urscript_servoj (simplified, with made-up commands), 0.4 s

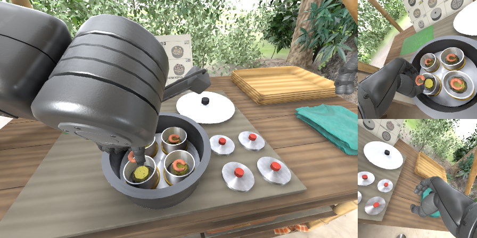R joints 130 65 -69 106 -90 104 -140, 456 -326 242, -1 0 -100, 100 0 -1, 33, tips 15 23 124, 23 71 125, 7 71 125, -10 40 66, -21 39 59. L joints 155 27 -103 127 108 -99 130, 369 112 139, 0 0 -100, -76 -65 0, 16, tips 16 -25 124, 15 -69 126, 6 -43 71, -10 -41 63, -21 -39 57. Torso joints 154. Base. Camera 191 4 382, 77 6 -63, 6 -100 -1
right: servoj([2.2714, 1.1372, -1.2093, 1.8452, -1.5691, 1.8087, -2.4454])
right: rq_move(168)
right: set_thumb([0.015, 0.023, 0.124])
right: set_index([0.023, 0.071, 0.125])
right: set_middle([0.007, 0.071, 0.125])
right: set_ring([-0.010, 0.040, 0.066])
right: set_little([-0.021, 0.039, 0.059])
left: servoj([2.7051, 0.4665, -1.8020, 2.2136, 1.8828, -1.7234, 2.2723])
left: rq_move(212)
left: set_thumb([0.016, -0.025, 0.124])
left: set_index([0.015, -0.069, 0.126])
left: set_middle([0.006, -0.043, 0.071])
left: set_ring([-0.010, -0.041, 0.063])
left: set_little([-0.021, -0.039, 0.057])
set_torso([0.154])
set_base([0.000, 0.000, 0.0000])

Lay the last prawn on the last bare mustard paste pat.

right: rq_move(167)
right: set_thumb([0.015, 0.022, 0.124])
right: set_ring([-0.010, 0.040, 0.067])
left: servoj([2.6390, 0.4335, -1.8525, 2.2832, 1.8176, -1.6714, 2.3942])
left: rq_move(252)
left: set_thumb([0.016, -0.030, 0.124])
left: set_index([0.016, -0.063, 0.124])
left: set_middle([0.006, -0.043, 0.072])
set_base([0.000, 0.000, 0.0006])
